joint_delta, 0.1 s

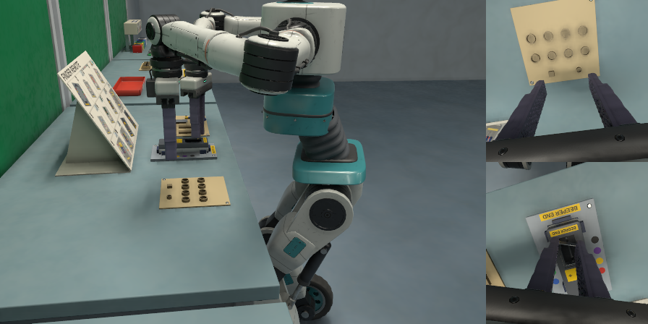R joints 92 -1 -94 99 -89 85 -75, 327 85 866, 0 0 -100, 8 100 0, 24. L joints 77 92 -69 131 -84 96 -120, 301 374 918, 0 0 -100, -33 94 0, 64. Torso joints 316. Base. Camera -32 1239 1252, 18 -91 -37, -98 -19 2

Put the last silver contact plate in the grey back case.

R494500493501493494500498 B500500500
